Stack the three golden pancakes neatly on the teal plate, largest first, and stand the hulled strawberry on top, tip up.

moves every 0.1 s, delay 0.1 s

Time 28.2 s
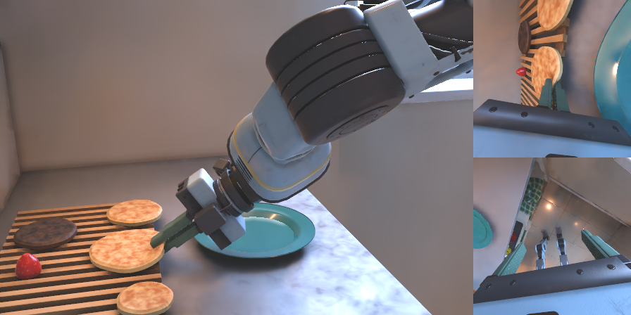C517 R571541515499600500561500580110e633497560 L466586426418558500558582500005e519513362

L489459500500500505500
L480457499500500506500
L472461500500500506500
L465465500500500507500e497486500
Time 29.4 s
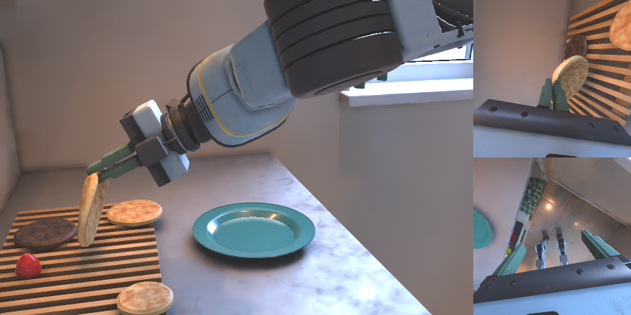C517 R571541515499600500561500580110e633497560 L445558426410544500544590500005e518502359

hold
L508500504500502500500
L517500509500505500500
L529500516500508501500
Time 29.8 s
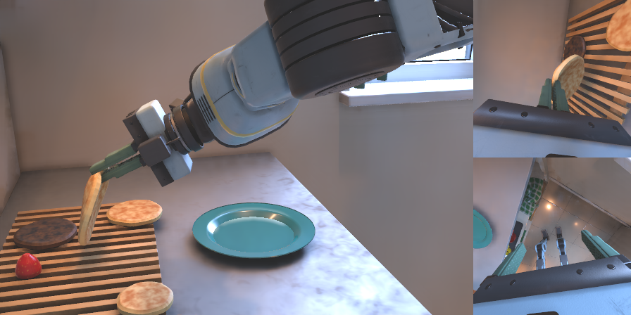C517 R571541515499600500561500580110e633497560 L448558427410544503544590498005e518503358

L538500521500510501500
L544500524500512500500e501500497
L546499525500513500500e501501498
L547499525501513501500e500502501
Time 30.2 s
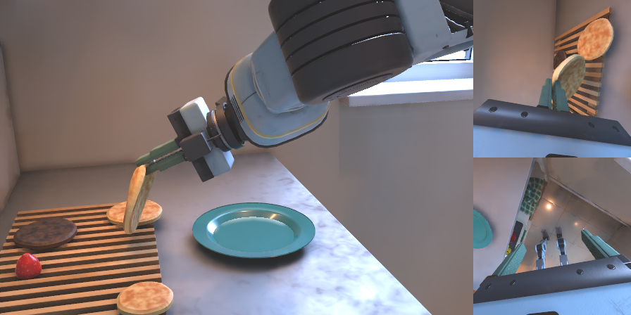C517 R571541515499600500561500580110e633497560 L464558436411544516543590492005e519503357

L548500525501513501500
L547500525500513501500
L544500525500512501500
L537500521500510500500
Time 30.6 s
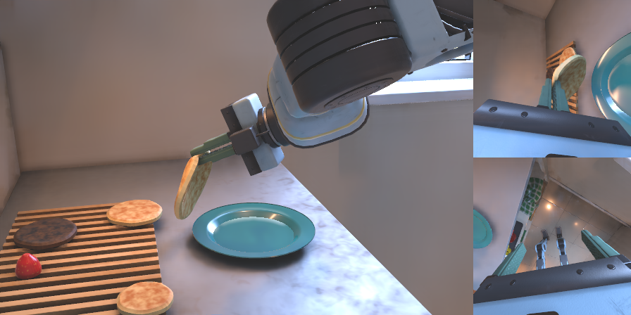C517 R571541515499600500561500580110e633497560 L484557446415542532540591485005e519505358

L527500515500507500500
L517500509500505500500
L510501505e499499504
L504500502e499498503
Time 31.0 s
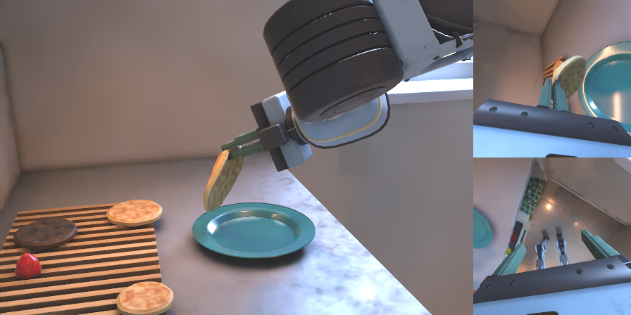C517 R571541515499600500561500580110e633497560 L494558452419543540538590481005e518507361

Le499499501
L500501500500501500500
hold
hold
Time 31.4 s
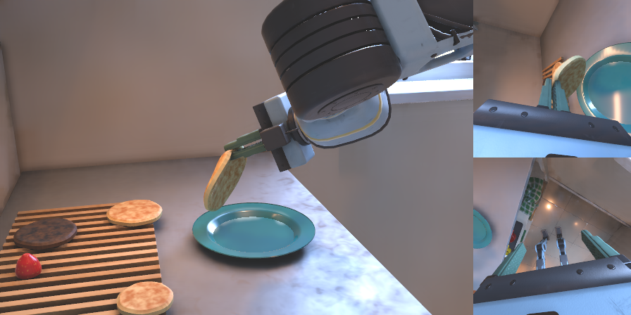C517 R571541515499600500561500580110e633497560 L495558453419542541538591481005e518507361

hold
hold
hold
hold
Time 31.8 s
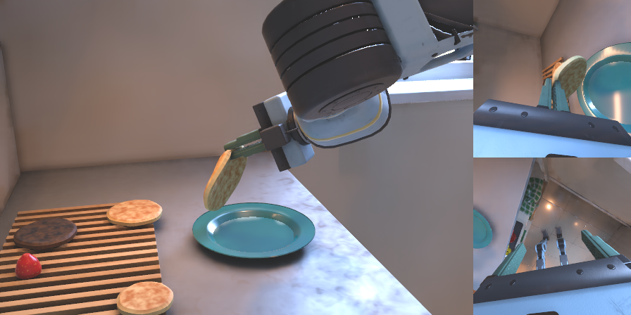C517 R571541515499600500561500580110e633497560 L495558453419542541538591481005e518507361

L500509500
L502519499
L505526498
L509527496500500499500
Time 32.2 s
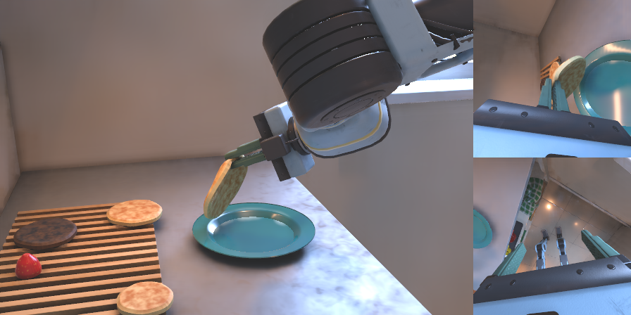C517 R571541515499600500561500580110e633497560 L496563452419542541538591481005e518509362

L515521493499500498500
L521515490499500497500e502506500
L523513489498500497500e502504499
L521514489498500497500e503506499
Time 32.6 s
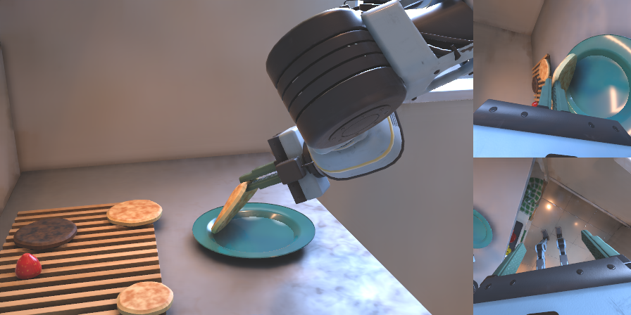C517 R571541515499600500561500580110e633497560 L503572449421546541541589479005e519513362

L519516490498500497500
L518520490498500496500
L516522492499500496500
L514523494499500497500
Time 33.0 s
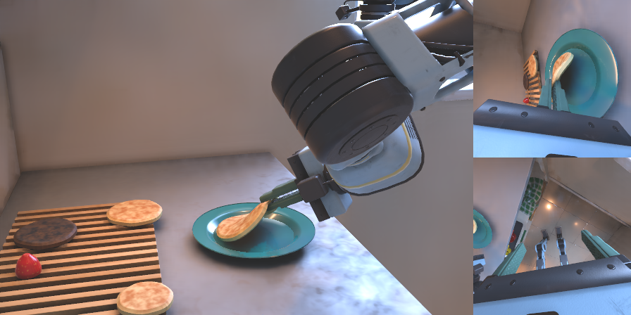C517 R571541515499600500561500580110e633497560 L511579445423551539545586477005e521517362

L511522495498500497500
L507518496
L504510498
L502504499500500499500
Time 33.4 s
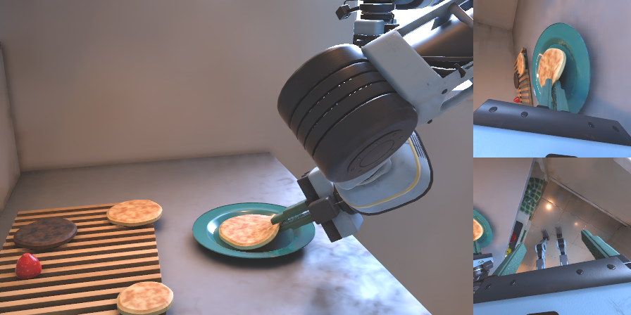C517 R571541515499600500561500580110e633497560 L515588443425554538548584475005e522521363

L500500500
hold
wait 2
L500500500500500500517
hold
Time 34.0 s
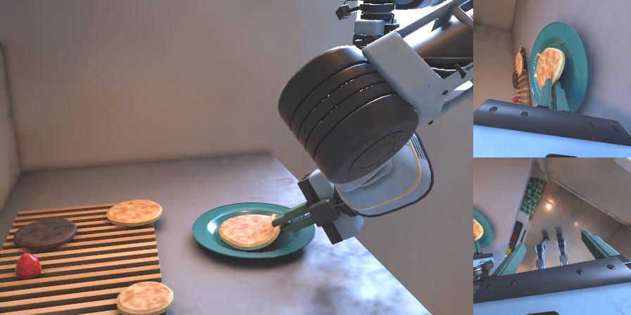C517 R571541515499600500561500580110e633497560 L515588443425554538549584476005e522521363

hold
hold
hold
hold
L507496497e499498501
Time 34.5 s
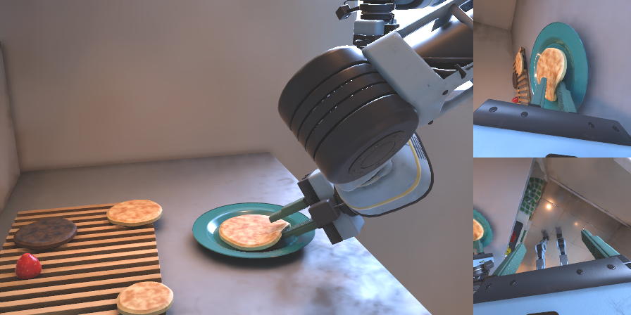C517 R571541515499600500561500580110e633497560 L515588443425554538549584476022e522521363

L514492493
L520486489
L523482487
L516477491500496500500
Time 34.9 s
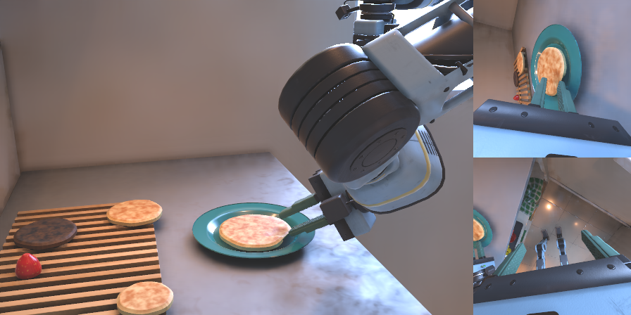C517 R571541515499600500561500580110e633497560 L520585440426555539549584476022e523521361

L503475497500493500503
L481483508500489499500e493495514
L461494517499486499500e490495522
L452499522499485499500e491497525
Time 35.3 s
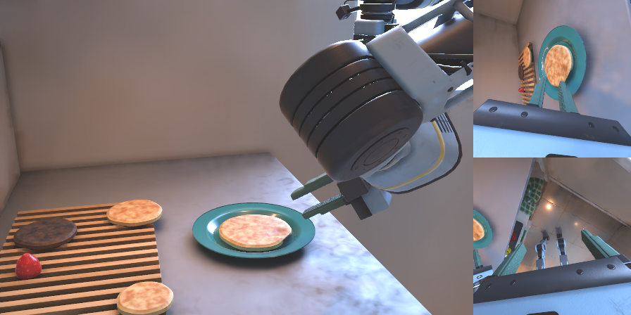C517 R571541515499600500561500580110e633497560 L521576439423555531551583480025e522520362

L451500522500485499504e493498525
L452499521500485499500e494498526
L452499521500485499500e495499528
L453500521500486499500e496500530
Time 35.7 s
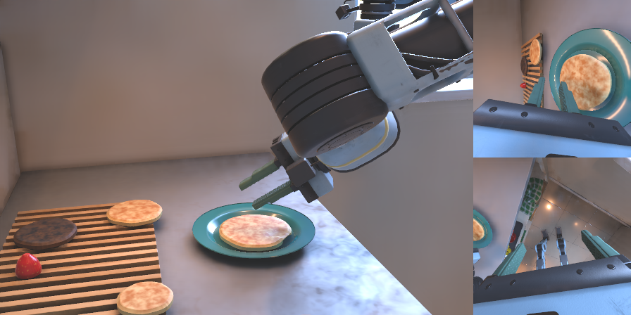C517 R571541515499600500561500580110e633497560 L498575449418557511556582494029e518519376

L452500522500486499503e497501533
L454500521500486499500e499501535
L456499520500486499500
L463499517500489499500
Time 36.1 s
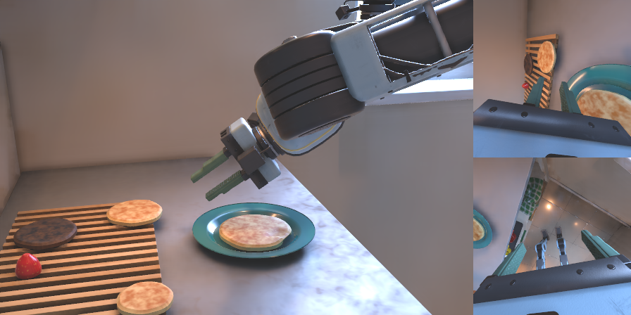C517 R571541515499600500561500580110e633497560 L480576457419558495558582504032e517519387

L473500512499492499500
L482500507500495500500
L490500504500497500500
hold
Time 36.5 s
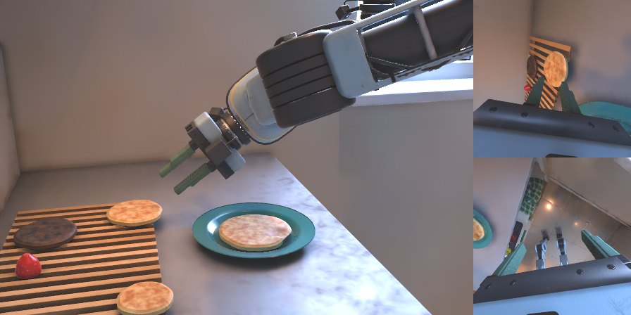C517 R571541515499600500561500580110e633497560 L467575463421559484558581512032e519519399

hold
L500500500
hold
L500501500
L499507500
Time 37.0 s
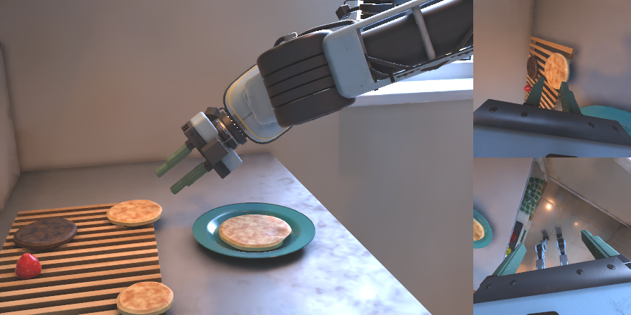C517 R571541515499600500561500580110e633497560 L466575463421559483558581512032e519519400

L499515499
L498523499
L496527499
L492523498
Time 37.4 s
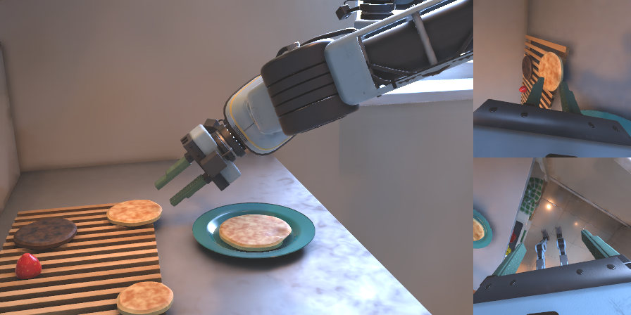C517 R571541515499600500561500580110e633497560 L465583463421559483558581512032e520522401

L489516497
L487507497
L488503497e499497502
L493500498
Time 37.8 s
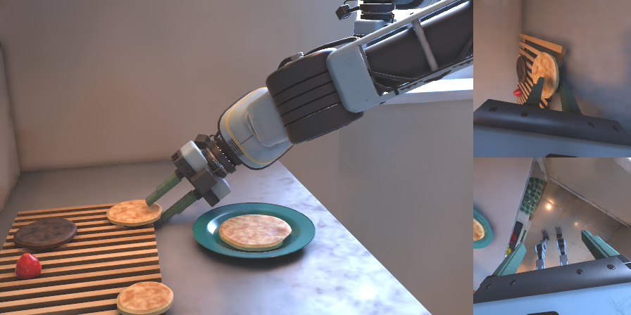C517 R571541515499600500561500580110e633497560 L460588461421559483558581512032e522525403

hold
L500500500
L500500500500500500475
hold
hold
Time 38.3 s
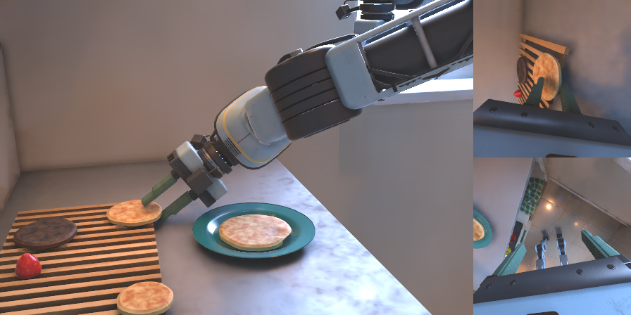C517 R571541515499600500561500580110e633497560 L459588461421559483558581512031e522524403

hold
hold
hold
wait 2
L498491500500500501500
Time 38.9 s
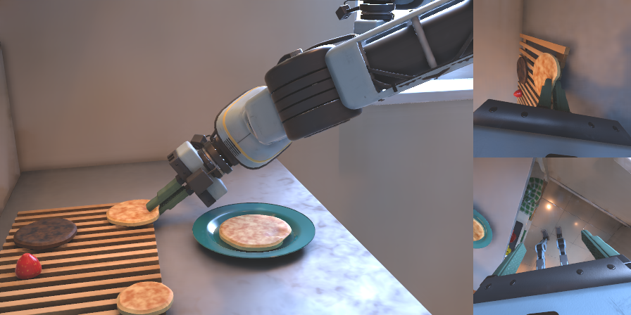C517 R571541515499600500561500580110e633497560 L459588461421559483558581512006e521524403

L497481499500500503500
L492468498499500505500
L488461498498500507500
L479458496498500508500
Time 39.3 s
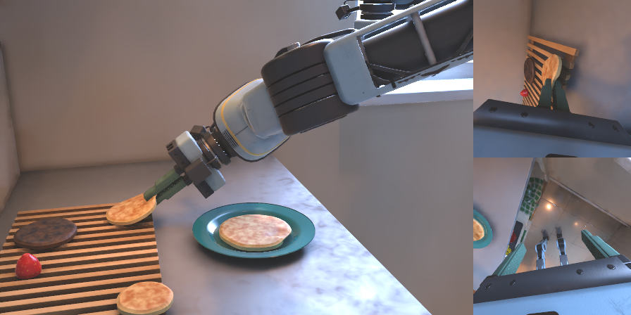C517 R571541515499600500561500580110e633497560 L457579461418554482553584511005e519520400

L475465495498500508500e493483497
L477474495499500507500
L484483496499500505500
L492491498
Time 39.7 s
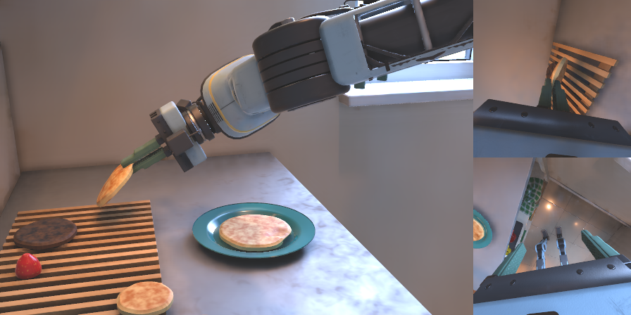C517 R571541515499600500561500580110e633497560 L449566459413546482545589509005e517515399

L498496500
hold
hold
hold
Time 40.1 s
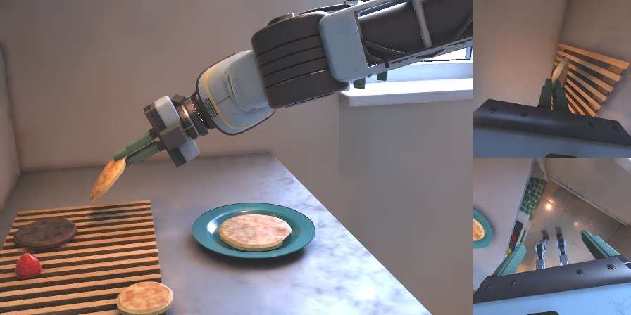C517 R571541515499600500561500580110e633497560 L447563458412544481543590509005e517514399

hold
L508500499500503500500
L519500497500507500500
L531501494500511500500
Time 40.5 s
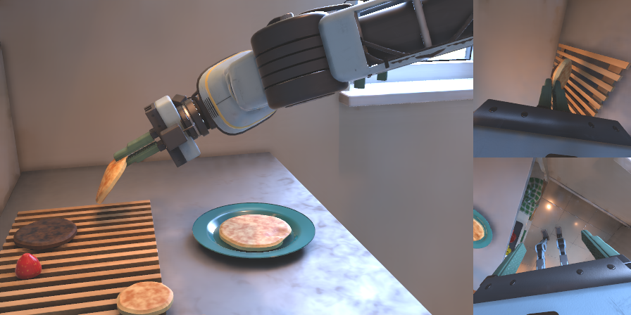C517 R571541515499600500561500580110e633497560 L448563458412544483543590508005e516514398

L540501493500515501500
L547501492500517501500
L549501492500518500500e501495463
L550501492500518500500e502494466
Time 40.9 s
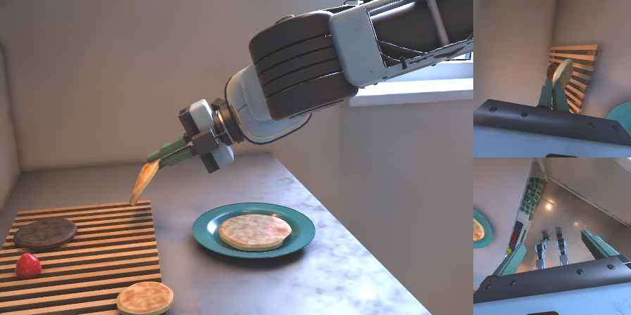C517 R571541515499600500561500580110e633497560 L464564456410543501543590499005e516514383

L551501492501518501500e504496468
L551502492500518501500e505498470
L549502492500518500500e506499472
L544509493500516500500e506502478
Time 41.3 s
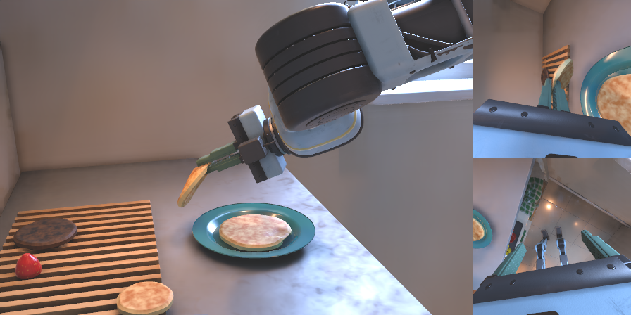C517 R571541515499600500561500580110e634497560 L486564452413542525541591488005e517512369

L535516494500513500500
L525521495500508500500
L517524494
L515521493499500498500
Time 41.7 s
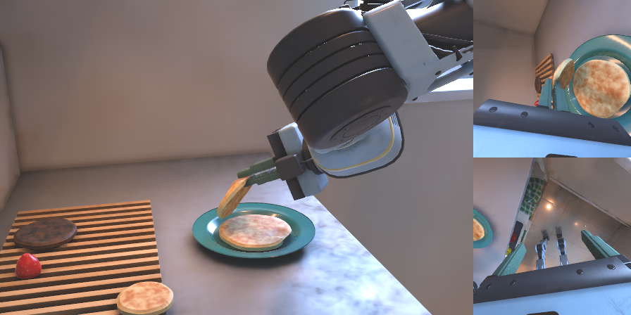C517 R571541515499600500561500580110e633497560 L502571449419543541538590480005e520516362

L517518491498500497500
L518518491498500496500
L516520492499500496500
L512520494499500497500e502507504
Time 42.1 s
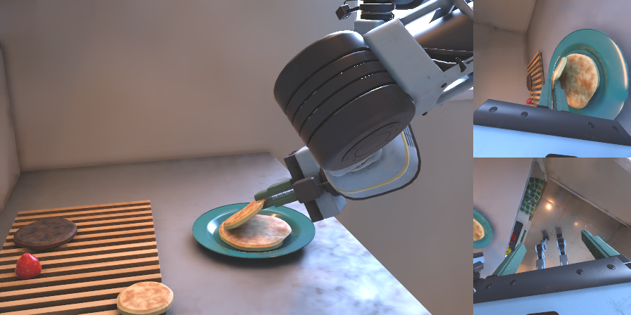C517 R571541515499600500561500580110e633497560 L508579446421547540541588479005e521519362

L508517496499500498500
L503509498499500499500
hold
L501501500
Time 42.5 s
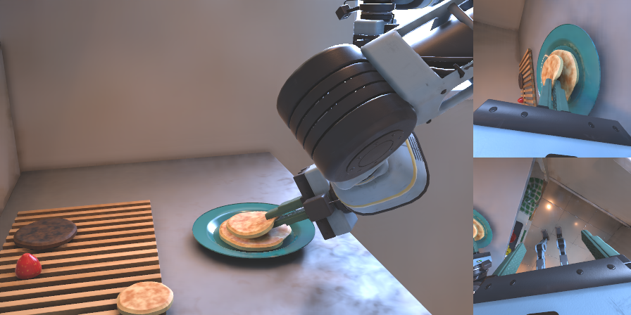C517 R571541515499600500561500580110e633497560 L512585444423550539544587478005e522521363

hold
L500500500500500500517
hold
hold
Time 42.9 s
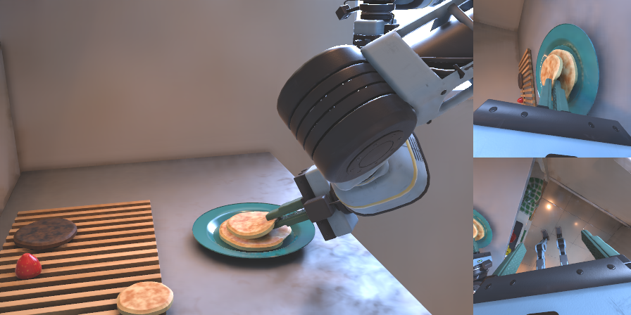C517 R571541515499600500561500580110e633497560 L512586444423550539544587477009e522521363

hold
hold
hold
L507496497
L515492493
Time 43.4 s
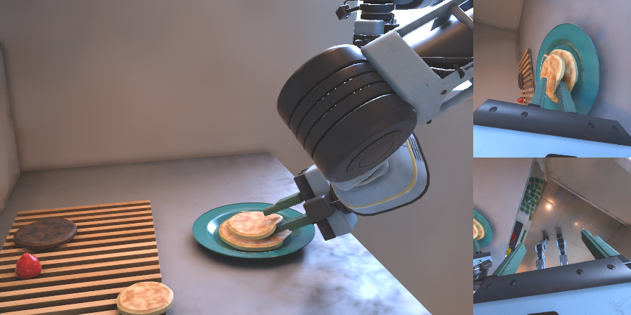C517 R571541515499600500561500580110e633497560 L512585444423550539544587477022e522521363

L522486489
L524481485
L518477478500497501500
L507477471500492501503
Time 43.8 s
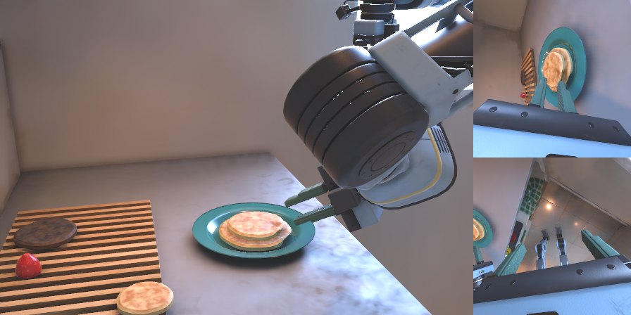C517 R571541515499600500561500580110e633497560 L522577437422550538544587478022e524521358

L485486466500487501500e503487481
L466496464500484502500e502483481
L456501463500482502500
L456502463500482502500
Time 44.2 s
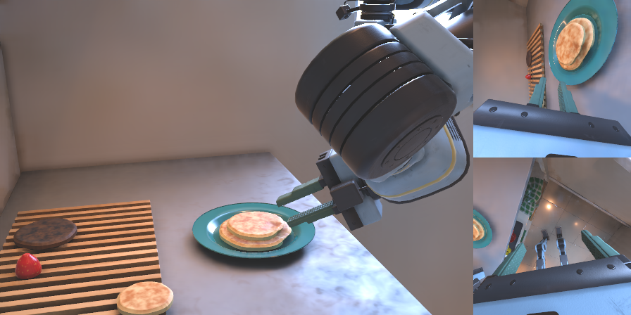C517 R571541515499600500561500580110e633497560 L513574424415548523546588486025e525516351

L456502463500482502500
L456502463500482502504
L457502464501482502500e502489492
L459502464501482502500e500489494
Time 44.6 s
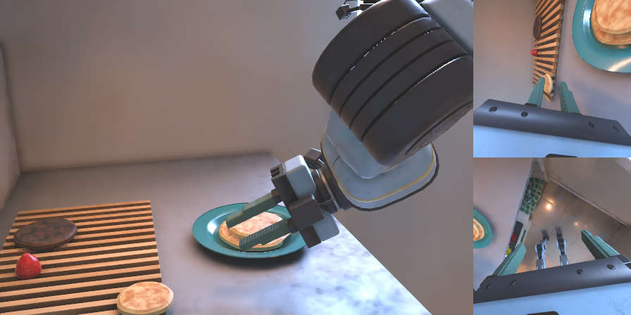C517 R571541515499600500561500580110e633497560 L494575408411546500546589499029e527511344

L466501471500486501500
L475502478499490501500
L484500486500493501500
L492501493500496500500
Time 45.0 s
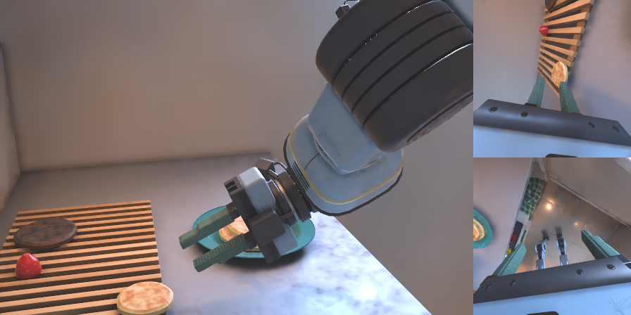C517 R571541515499600500561500580110e633497560 L481575396412544483543590508029e527508342

L496500497
hold
hold
hold
L499506500
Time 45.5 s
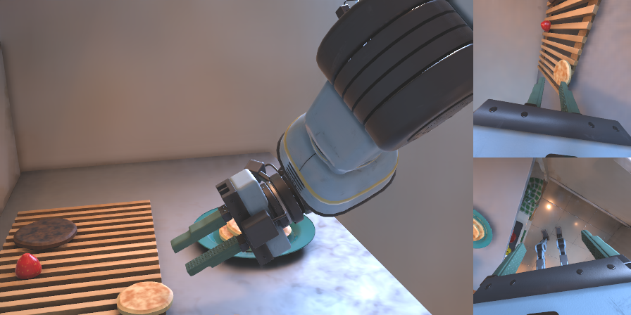C517 R571541515499600500561500580110e633497560 L479575395412544481543590509029e527507342

L498514499
L497522499
L495525499
L493523498
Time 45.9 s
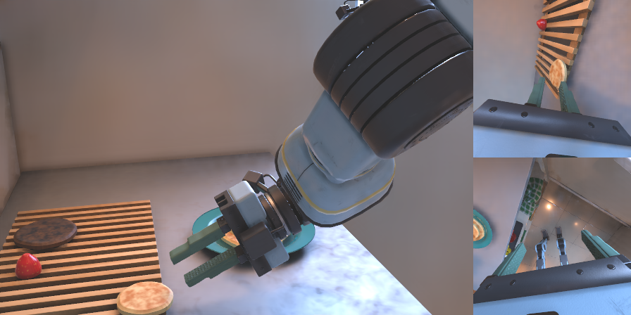C517 R571541515499600500561500580110e633497560 L478581395412544481543590509029e527510344

L490517497
L489510497
L490504498
L494501499
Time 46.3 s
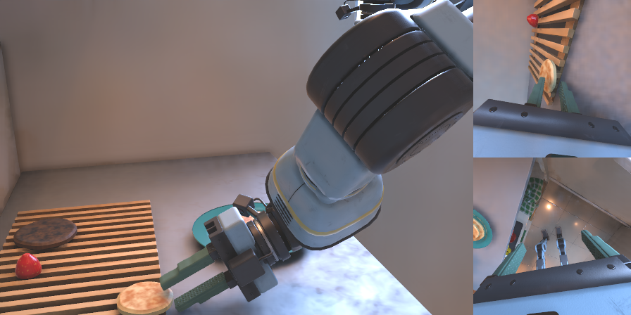C517 R571541515499600500561500580110e633497560 L475588394412544481543590509029e526513346

hold
hold
L500499500500500500478
hold
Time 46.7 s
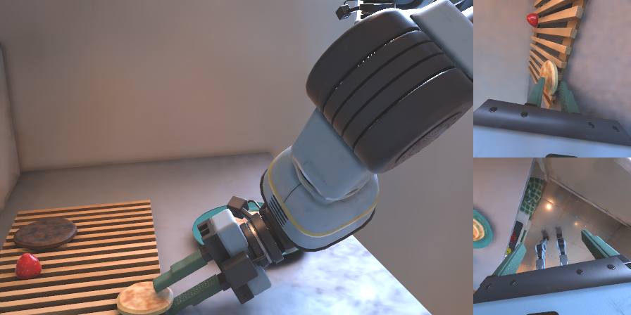C517 R571541515499600500561500580110e633497560 L473588393412544481543590509029e526513347

hold
hold
hold
L500500500500500500497
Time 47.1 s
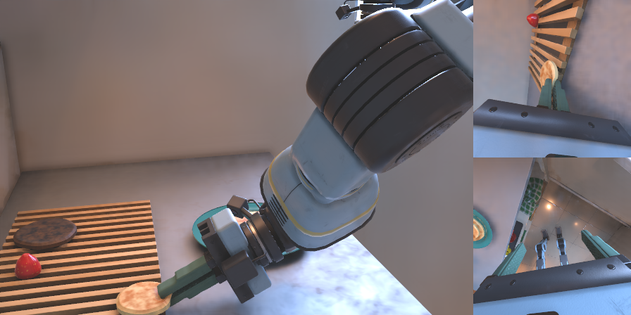C517 R571541515499600500561500580110e633497560 L473588393412544481543590509005e526513346

hold
L500500500500500500505
hold
hold
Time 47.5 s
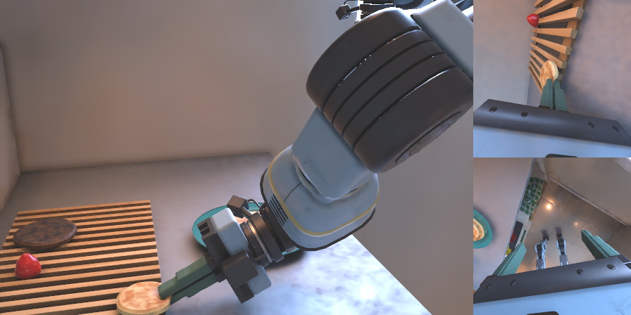C517 R571541515499600500561500580110e633497560 L473588393412544481543590509004e526513346

hold
L499493500
L498486499
L495476499
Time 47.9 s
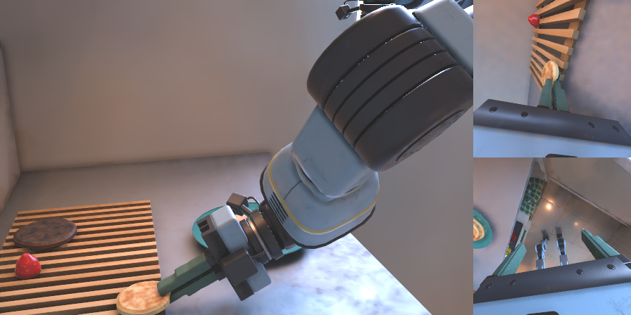C517 R571541515499600500561500580110e633497560 L473586393412544481543590509004e526512346

L492470498
L487467497
L485471497
L487478498
